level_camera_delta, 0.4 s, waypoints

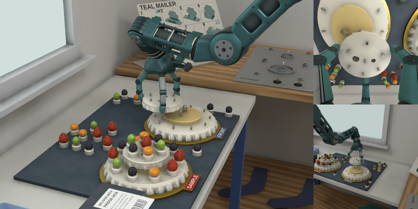R 12 568 1343, -2 100 0, -78 -1 -63, 117, tips 0 -75 152, 60 35 153, -49 28 153. Base. Camera 684, 0 40 92, 100 -1 0

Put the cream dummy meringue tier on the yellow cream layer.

R563507508500486499485t500518502i475494501m523492497 B500500500
